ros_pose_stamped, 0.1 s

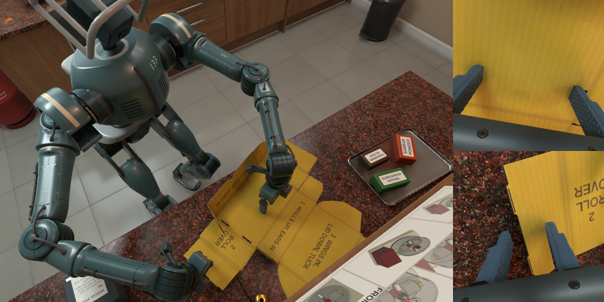R 548 -265 30, 0 33 -94, 0 94 33, 41. L 578 44 15, 0 0 -100, 1 100 0, 103. Base. Camera 713 -310 849, -37 41 -84, 79 62 -5
right_pose: {position: {x: 0.5483, y: -0.2649, z: 0.0301}, orientation: {x: 0.001, y: 0.986, z: 0.167, w: 0.000}}
right_gripper: {position: 0.0405}
left_pose: {position: {x: 0.5783, y: 0.0442, z: 0.0147}, orientation: {x: 0.003, y: 1.000, z: 0.000, w: 0.002}}
left_gripper: {position: 0.1035}
base: {forward: 0.0000, left: 0.0000, turn_left: 0.000}

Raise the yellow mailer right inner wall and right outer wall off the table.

right_pose: {position: {x: 0.5508, y: -0.2505, z: 0.0283}, orientation: {x: 0.001, y: 0.985, z: 0.172, w: -0.001}}
right_gripper: {position: 0.0402}
left_pose: {position: {x: 0.5792, y: 0.0443, z: -0.0063}, orientation: {x: 0.003, y: 1.000, z: -0.005, w: 0.000}}
left_gripper: {position: 0.1040}
base: {forward: -0.0002, left: 0.0000, turn_left: 0.000}
